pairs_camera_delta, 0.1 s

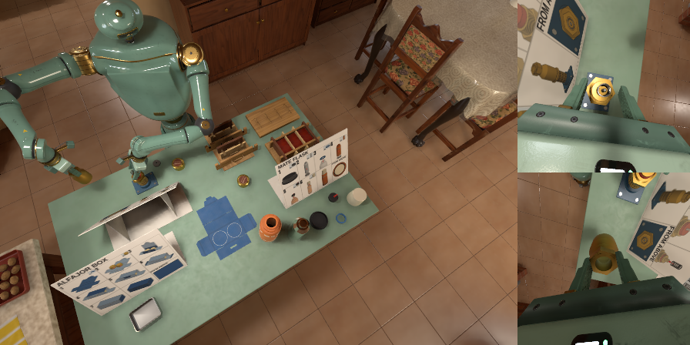R -814 -6 1098, -2 38 92, 86 48 -18, 42. L -623 -1 1238, -51 57 64, -48 -81 33, 56. Base. Camera 1303, 2 -40 -92

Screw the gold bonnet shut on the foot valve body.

R: position x=+0 y=-1 z=-1 grip=-10 | L: position x=+12 y=-36 z=-8 rotation rx=+0.1 ry=+1.4 rz=+3.0 grip=+5
